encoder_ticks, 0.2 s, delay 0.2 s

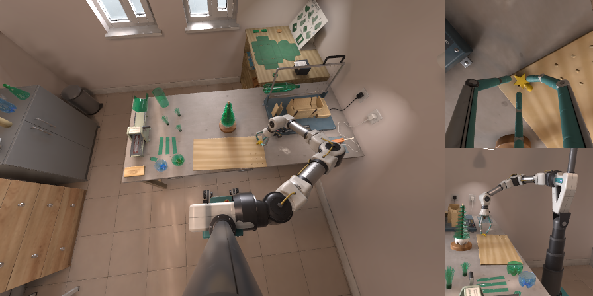R joints 81 60 -111 79 -83 57 77, 530 -359 35, 2 10 -99, -49 87 8, 41, tips 0 -27 200, 23 13 200, -23 13 200. Torso joints 414. Base. Camera 43 -14 1154, 37 -2 -93, -7 -100 -1
2973,2731,785,2945,1099,2701,2928,41,0,-27,200,23,13,200,-23,13,200,414,0,0,2048

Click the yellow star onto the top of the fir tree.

2969,2729,785,2941,1099,2697,2926,40,0,-27,200,23,14,200,-23,14,200,414,0,0,2048
